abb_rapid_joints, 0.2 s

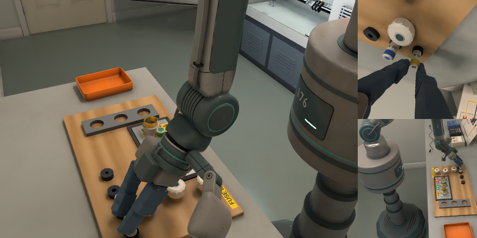R joints -19 55 119 0 -33 0, 586 191 65, 58 20 -79, -33 94 0, 20. Torso joints 327. Camera 569 567 566, -15 -79 -60, -98 19 0
MoveAbsJ [-18.9,55.3,119.2,-0.2,-32.7,-0.2], vmax, fine, tool0;
g_MoveTo 19.6;
Set_torso [327.3];

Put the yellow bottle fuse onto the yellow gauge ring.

MoveAbsJ [-18.7,53.4,120.2,-0.6,-31.8,0.0], vmax, fine, tool0;
g_MoveTo 15.8;
